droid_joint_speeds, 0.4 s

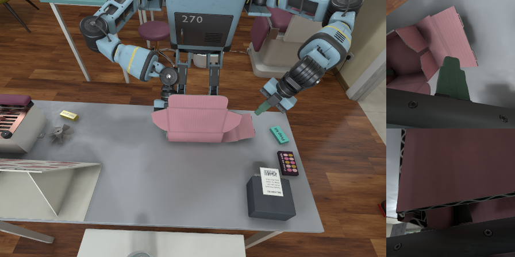R joints 102 31 -101 102 32 -69 86, 594 -125 47, 65 -1 -76, -2 100 -3, 9. L joints 124 43 -109 85 118 -67 -4, 558 212 145, -6 -38 -92, 60 73 -34, 0. Torso joints 417. Base. Camera 1061 -42 693, -60 2 -80, -3 100 4

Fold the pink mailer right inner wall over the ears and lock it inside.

[-0.01, 0.00, -0.01, -0.01, -0.01, 0.01, 0.00, 1.00, -0.24, 0.32, 0.02, 0.07, 0.16, 0.42, 0.55, 1.00, 0.004, 0.000, 0.000, 0.000]
